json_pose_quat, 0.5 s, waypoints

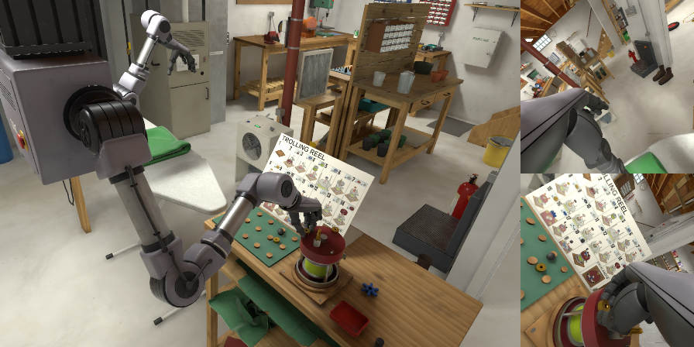R 476 -419 161, 11 -30 -95, 98 18 6, 15, tips 15 32 124, 22 63 125, 5 62 124, -11 40 59, -27 38 54. L 592 425 415, 0 0 -100, -100 0 0, 96, tips 15 12 123, 26 -105 124, 5 -106 125, -16 -106 122, -40 -102 103. Base. Camera -188 -869 805, 61 61 -51, 73 -68 7
{"right": {"position": [0.476, -0.419, 0.161], "rotation": [0.143, 0.636, 0.754, -0.082], "gripper": 0.015, "thumb": [0.015, 0.032, 0.124], "index": [0.022, 0.063, 0.125], "middle": [0.005, 0.062, 0.124], "ring": [-0.011, 0.040, 0.059], "little": [-0.027, 0.038, 0.054]}, "left": {"position": [0.592, 0.425, 0.415], "rotation": [0.000, -0.707, 0.707, 0.000], "gripper": 0.096, "thumb": [0.015, 0.012, 0.123], "index": [0.026, -0.105, 0.124], "middle": [0.005, -0.106, 0.125], "ring": [-0.016, -0.106, 0.122], "little": [-0.040, -0.102, 0.103]}, "base": [0.000, 0.000, 0.000]}

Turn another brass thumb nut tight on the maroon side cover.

{"right": {"position": [0.479, -0.419, 0.161], "rotation": [0.075, 0.940, 0.296, -0.150], "gripper": 0.001, "thumb": [0.015, 0.035, 0.123], "index": [0.022, 0.062, 0.125], "middle": [0.005, 0.061, 0.124], "ring": [-0.011, 0.041, 0.057], "little": [-0.027, 0.039, 0.052]}, "left": {"position": [0.593, 0.424, 0.416]}, "base": [0.000, -0.001, 0.000]}
